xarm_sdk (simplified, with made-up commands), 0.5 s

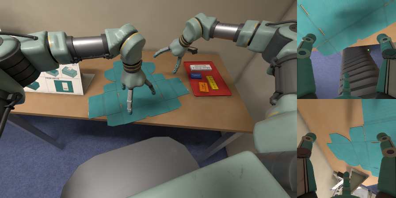R 652 -321 945, 48 19 -85, -62 76 -18, 142, tips 0 -82 147, 71 41 147, -71 41 147. L 446 -77 934, 0 0 -100, 0 -100 0, 142, tips 0 82 147, 71 -41 147, -71 -41 147. Base. Head -18 50. Camera 100 -26 1337, 61 -19 -77, -30 -95 0
right.set_servo_cartesian([652.5, -320.8, 945.2, -167.8, 29.1, -134.6])
right.set_gripper_position(850)
right.move_thumb(0.0, -81.8, 146.7)
right.move_index(70.7, 40.8, 146.7)
right.move_middle(-70.7, 40.8, 146.7)
left.set_servo_cartesian([446.2, -76.9, 933.6, -179.9, 0.1, 0.0])
left.set_gripper_position(850)
left.move_thumb(0.0, 82.0, 146.6)
left.move_index(71.1, -41.0, 146.5)
left.move_middle(-71.1, -41.1, 146.5)
base.move(0.0, 0.0, 0.0)
head.move(-17.6, 50.3)

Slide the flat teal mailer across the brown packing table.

right.set_servo_cartesian([665.2, -319.5, 954.7, -162.9, 27.4, -130.4])
left.set_servo_cartesian([446.1, -77.0, 933.6, -180.0, 0.1, 0.0])
base.move(0.0, -0.1, 0.0)
